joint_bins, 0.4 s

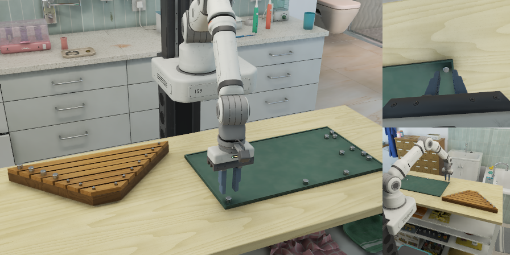R joints 15 58 73 0 49 -14, 701 -167 53, 0 0 -100, -1 -100 0, 26. Torso joints 590. Base. Camera 1626 -635 746, -83 32 -45, 36 93 1

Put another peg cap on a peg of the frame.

128 132 127 128 126 128 60 128 128 128 128
